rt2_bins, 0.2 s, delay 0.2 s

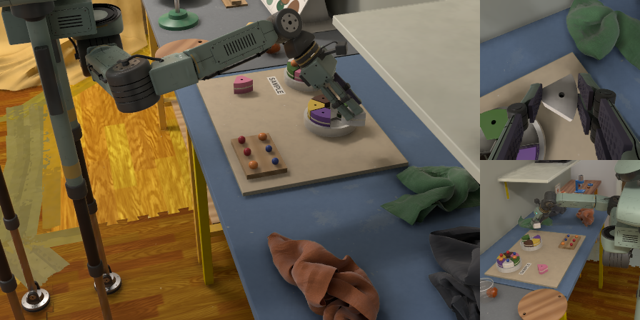R 774 -351 130, 59 -35 -73, -50 -86 1, 41. Base. Camera 229 -1541 911, 18 79 -59, 97 -24 -3

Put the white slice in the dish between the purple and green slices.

0 126 140 128 128 128 157 188 128 128 128
